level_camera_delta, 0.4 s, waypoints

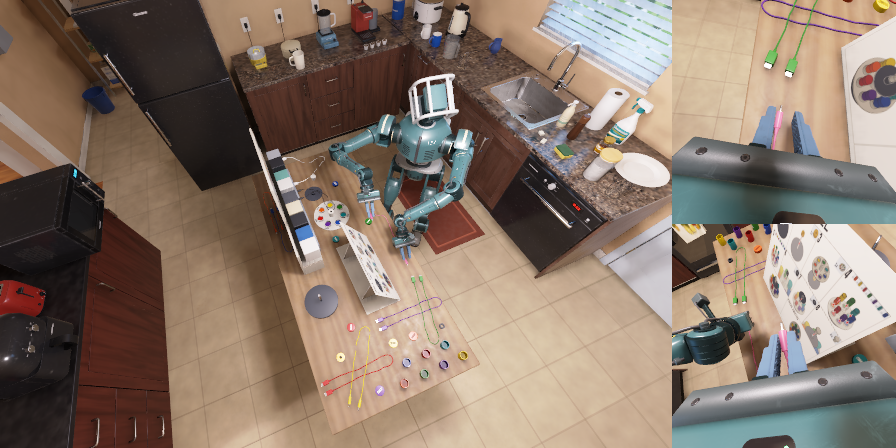R 83 1247 837, 11 71 -70, -99 -1 -17, 11. L 270 1452 689, 17 74 -65, -96 -1 -27, 24. Base. Camera 1508, -7 84 53, 100 8 0

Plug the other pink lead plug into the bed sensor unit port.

R500500500500500500489 L504541499500501500500
